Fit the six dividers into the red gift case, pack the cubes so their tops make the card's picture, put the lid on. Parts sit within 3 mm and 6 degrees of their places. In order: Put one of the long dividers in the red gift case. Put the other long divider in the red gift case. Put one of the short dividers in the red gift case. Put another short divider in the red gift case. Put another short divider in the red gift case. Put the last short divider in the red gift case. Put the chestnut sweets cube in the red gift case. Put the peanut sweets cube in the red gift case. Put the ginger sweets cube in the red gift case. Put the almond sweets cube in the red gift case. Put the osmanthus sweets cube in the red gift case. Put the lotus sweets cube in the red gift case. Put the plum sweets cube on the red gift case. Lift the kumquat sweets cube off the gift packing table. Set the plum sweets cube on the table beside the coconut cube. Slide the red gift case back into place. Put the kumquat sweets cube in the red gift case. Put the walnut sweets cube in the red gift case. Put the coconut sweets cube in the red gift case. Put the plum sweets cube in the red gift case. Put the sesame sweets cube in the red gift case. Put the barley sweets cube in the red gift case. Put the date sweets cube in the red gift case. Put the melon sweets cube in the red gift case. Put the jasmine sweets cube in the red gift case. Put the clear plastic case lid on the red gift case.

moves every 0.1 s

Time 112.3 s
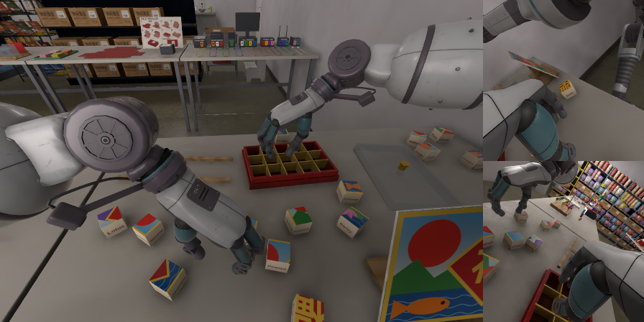C539 R527581361490600499401490487035t521531653i530585655m506586654e646519301 L489587289499600500403499524052t522478653i530406655m506405654e360548262

R509498545500503497500t500489500i500510500m500510500 L529482507500499500500e521486528
R512500558500504497500t500493500 L546488511500498500500e534487541
R513502563500504496500 L556494514500497500500e543489546
R513501564500505496500 L554503513500497500500e543496541
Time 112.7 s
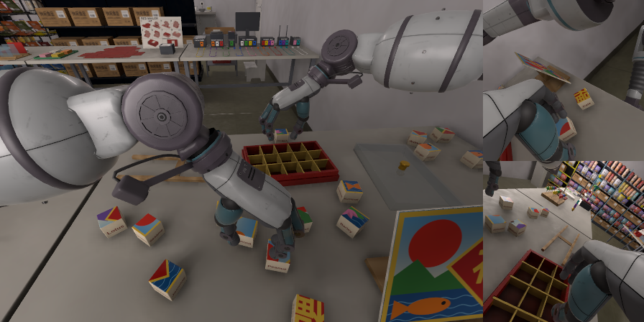C539 R532581383494600499400494492051t521522653i530594655m506594655e638516308 L508582293499600500402499521052t522478653i530406655m506405654e372543276

R513500564501505496500 L544512510500497500500e535502531
R512504558501504496500 L528519506e522508518
R509512549501504496500 L513522502e509512507
R506518533 L503517501
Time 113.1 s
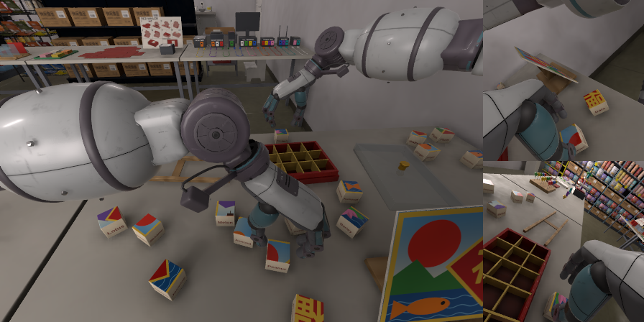C539 R536582403498600498400498497051t521522653i530594655m506594655e626515319 L518589295498600499402498519052t522478653i530406655m506405654e383544285

R503521516 L499509500
R502517504
R501509500
hold
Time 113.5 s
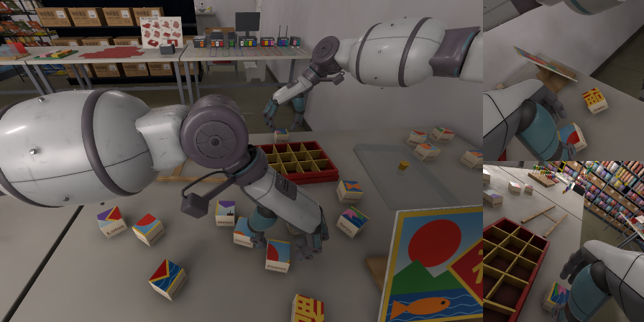C539 R537589408499600499400499498051t521522653i530594655m506594655e623517321 L518591295499600500402499519052t522478653i530406655m506405654e383546285

hold
R499505500501498499500
R500509500501495499500
R500512500
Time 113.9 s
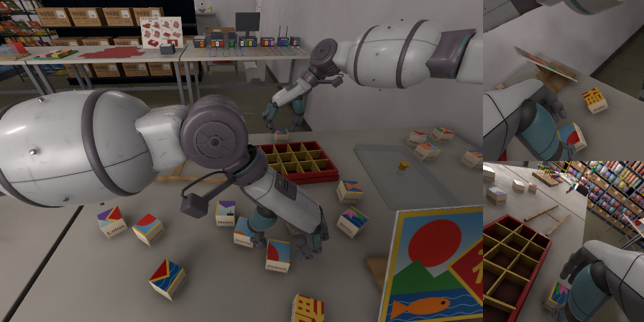C539 R537591408500600500400500494051t521522653i530594655m506594655e623518322 L518591295499600500402499519052t522478653i530406655m506405654e383546285

R500511501
R500509501
R500508500
hold
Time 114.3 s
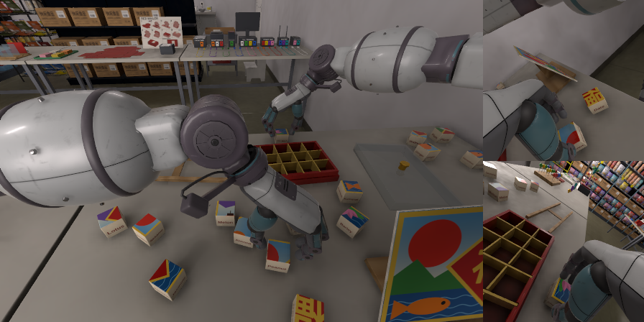C539 R537595408500600500400500494051t521522653i530594655m506594655e622519322 L518591295499600500402499519052t522478653i530406655m506405654e383546285

hold
R500500500
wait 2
Rt500504500i500497500m500496500
R500501500t500506500i500495500m500495500
Ri500495500m500495500
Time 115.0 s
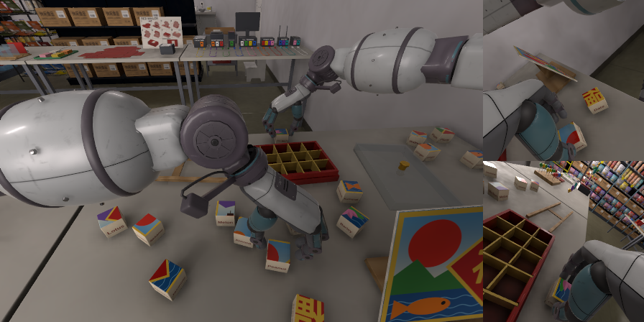C539 R537595408500600500400500494044t521526653i530590655m506590655e622519322 L518591295499600500402499519052t522478653i530406655m506405654e383546285

Rt500504500i500495500m500495500
Rt500499500i500499500m500495500
Rt500502500i500499500m500500499
Rt501507499i500497499m500500499
R500499500t501511498i500494499m500499499
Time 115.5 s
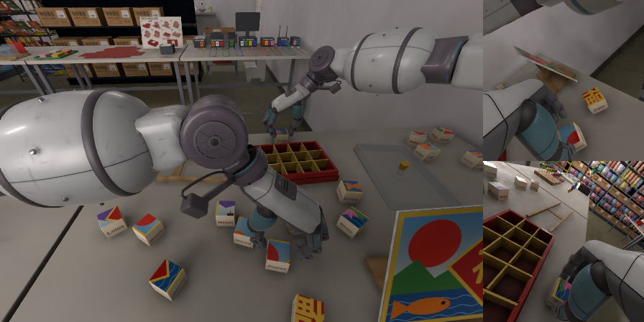C539 R537595408500600500400500494041t521527653i530589655m506588654e622519322 L518591295499600500402499519052t522478653i530406655m506405654e383546285

R500489500m500497499
R501477499t501510498i500493499m500496499
R503464494
R506459487501499499500i500492498
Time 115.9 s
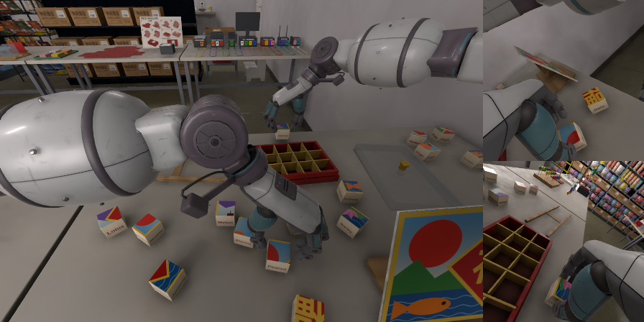C539 R538587407500600500400500494040t521528653i530588655m506588654e624516321 L518591295499600500402499519052t522478653i530406655m506405654e383546285

R514467470502498498500
R522482455503498497500
R529495445503498497500
R530498443503497497500
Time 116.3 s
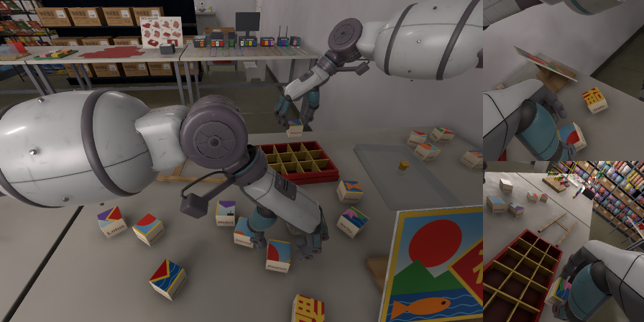C539 R545578392504600505400504492040t521528653i530588654m506588654e638514309 L518591295499600500402499519052t522478653i530406655m506405654e383546285

R529500442503497497500
R528500443503497497500
R527502445503497497500
R524505451502498497500
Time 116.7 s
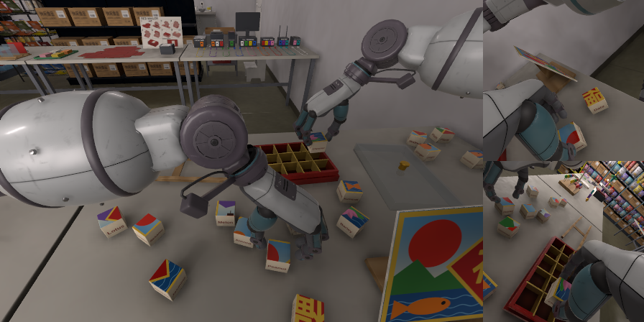C539 R556578372507599510401508489040t521528653i530588654m506588654e655521290 L518591295499600500402499519052t522478653i530406655m506405654e383546285

R516512468
R507518486499499499500
R501515497
hold
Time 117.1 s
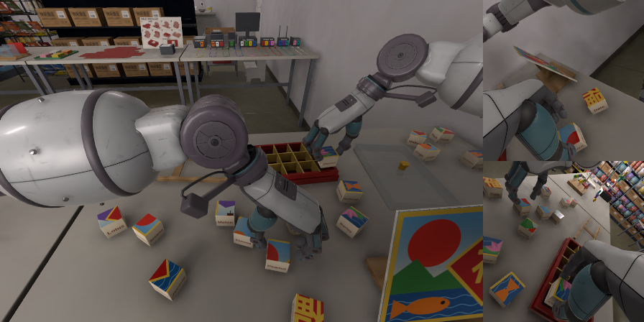C539 R561584361509599512401511487040t521528653i530588654m506588654e660527283 L518591295499600500402499519052t522478653i530406655m506405654e383546285

R500500500500500500500
hold
hold
hold
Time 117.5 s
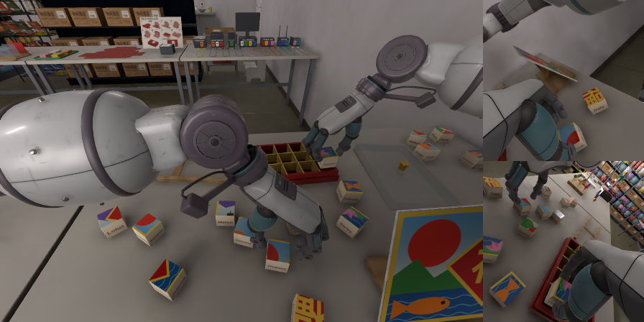C539 R561584361509599512401511487040t521528653i530588654m506588654e660527283 L518591295499600500402499519052t522478653i530406655m506405654e383546285

hold
R500501501500497499500 L500502500
R501503502500495499500 L500504500500501499500
R501504502 L500505500
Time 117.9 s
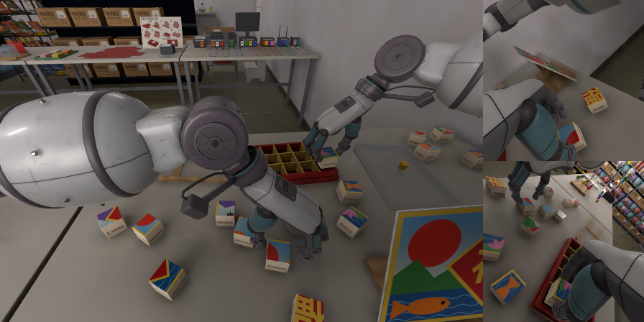C539 R561584361510599512402512484040t521528653i530588654m506588654e659526284 L518591295499600500402499519052t522478653i530406655m506405654e383547285

R500505501 L500505500
R499503498 L501505500
R498502496 L500505499
R499502498499500500500 L500505500
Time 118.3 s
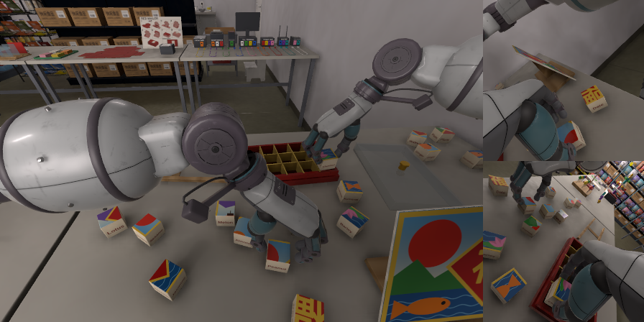C539 R561586361510599513402512483040t521528653i530588654m506588654e659527284 L518593295500600500402500520052t522478653i530406655m506405654e383549284

R500504500498500501500 L500505500
R502505503496500503500 L500505500
R503506504494500504500 L500505500
R504505504493500505500 L500505500
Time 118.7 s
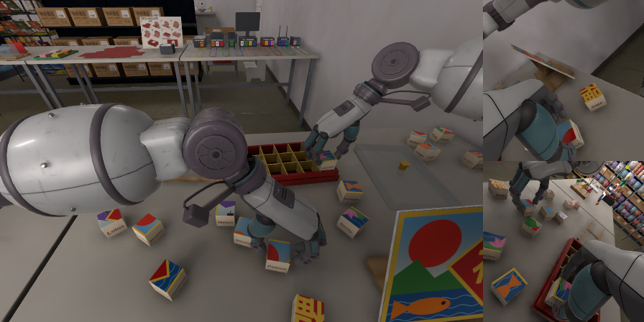C539 R561588361506600507402507482040t521528653i530588654m506588654e659527285 L518595295500600500402500520052t522478653i530406655m506405654e382550284

R503505504493500505500 L500505500
R502504503495501504500 L500504500
Rt500511498i500494499
hold
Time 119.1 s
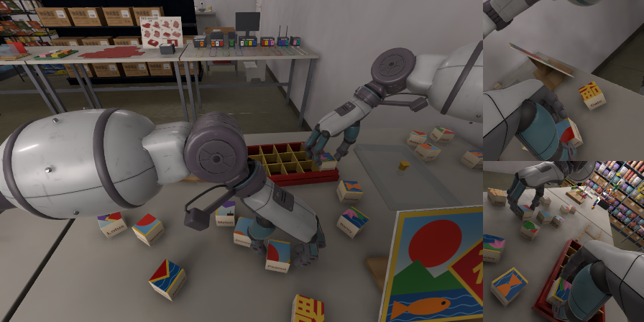C539 R562589362501600500402501482040t521528653i530588654m506588654e658527286 L518597295500600500402500520052t522478653i530406655m506405654e383551284

hold
hold
Rt500510498 Li500501500
R500502501t500505500i500497500m500498500 L500501500t500496500i500504500m500504500
R500505500t501500500i500501500m500501500 Lt500495500i500506500m500505500
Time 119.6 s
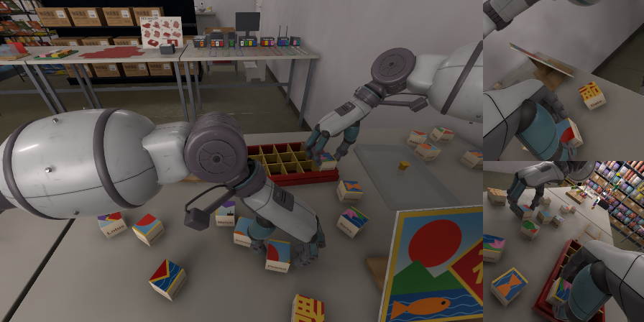C539 R562589362501600500402501482040t521528653i530588654m506588654e658527286 L518597295500600500402500520052t522478653i530407655m506405654e383551284

R500506500t500499500 Li500506500m500505500
R500506500i500501500 Lt500496500i500506500m500505500
Rt500499500i500501500m500501500 Lt500501500i500501500m500505500
Rt500499500i500502500m500502500 Lm500505500
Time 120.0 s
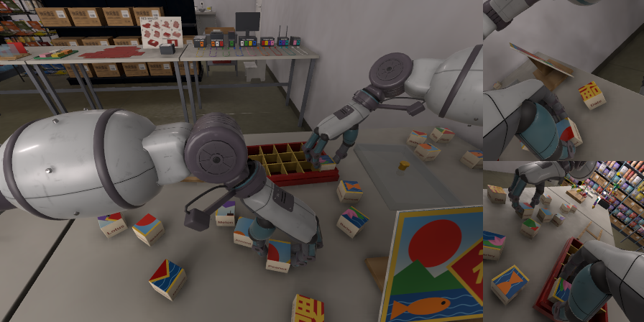C539 R562592362501600500402501482043t521526653i530590655m506589654e658527286 L518597295500600500402500520042t522475653i530413655m506413654e383551284

Rt500496500i500504500m500504500 Lt500497499i500503499m500499500
R500498500i500503500m500504500 L500498500t500491499i500506499m500499500
R500489500i500502500e501504500 L500488500t500488498i500508498m500501499
R503478500500501500500e503502495 L500476501m500503499
